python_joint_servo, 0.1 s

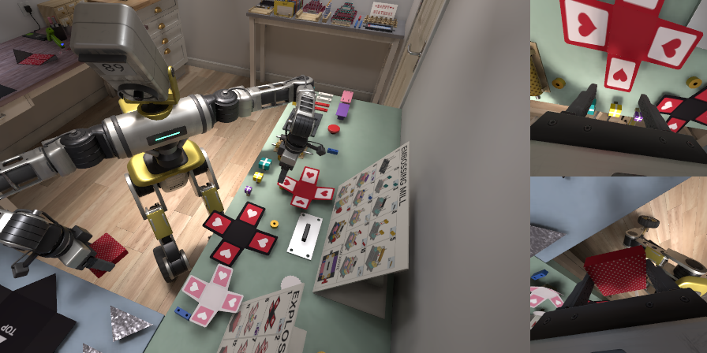R joints 94 82 -82 123 -67 93 -69, 310 -282 104, -12 28 -95, -92 -39 0, 86. L joints 83 86 -74 128 -74 99 -99, 287 321 85, -14 -11 -98, 61 -79 0, 74. Torso joints 296. Base. Camera 820 -109 774, -58 38 -72, 52 85 2
right.servo_j([1.633, 1.435, -1.439, 2.154, -1.163, 1.623, -1.212])
right.gripper.move(0.086)
left.servo_j([1.454, 1.504, -1.291, 2.226, -1.299, 1.734, -1.731])
left.gripper.move(0.074)
torso.move(0.296)
base.move(0.000, 0.000, 0.000)

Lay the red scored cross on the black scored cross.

right.gripper.move(0.084)
left.servo_j([1.428, 1.513, -1.308, 2.241, -1.330, 1.701, -1.734])
